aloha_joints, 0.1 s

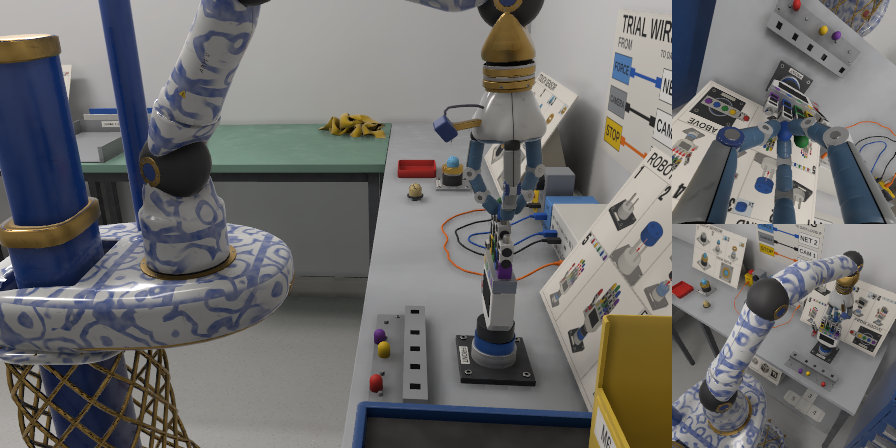R joints 32 27 16 78 -6 73 -103, 545 -179 1046, 5 1 -100, 6 100 1, 11, tips 0 -13 146, 12 7 146, -12 7 146. Torso joints 500. Base. Camera 378 -903 1311, -7 93 -37, 100 6 -4
[0.552, 0.477, 0.274, 1.365, -0.108, 1.273, -1.790, 0.08, 0.000, -0.013, 0.146, 0.012, 0.007, 0.146, -0.012, 0.007, 0.146, 0.500, 0.000, 0.000, 0.000]

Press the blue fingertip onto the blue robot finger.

[0.551, 0.478, 0.274, 1.370, -0.109, 1.266, -1.789, 0.00, 0.000, 0.002, 0.138, -0.007, -0.005, 0.134, 0.006, -0.005, 0.134, 0.500, 0.000, 0.000, 0.000]
